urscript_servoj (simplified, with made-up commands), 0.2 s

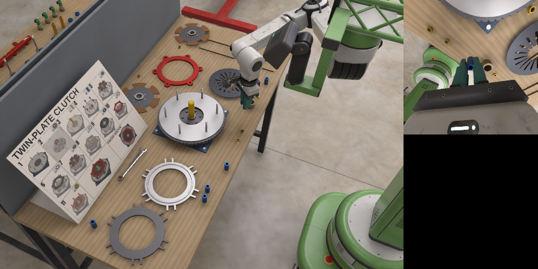R joints 70 79 -108 125 -110 82 8, 634 -38 91, 0 0 -100, 76 -64 0, 17. Torso joints 499. Base. Camera 350 1010 1250, 26 -56 -79, -91 -42 0
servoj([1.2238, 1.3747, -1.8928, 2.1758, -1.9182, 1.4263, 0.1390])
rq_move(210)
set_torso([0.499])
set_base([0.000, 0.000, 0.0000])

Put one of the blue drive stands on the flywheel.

servoj([1.1006, 1.4004, -1.7932, 2.0941, -1.8298, 1.4680, 0.1554])
rq_move(254)
set_base([0.000, 0.000, -0.0002])
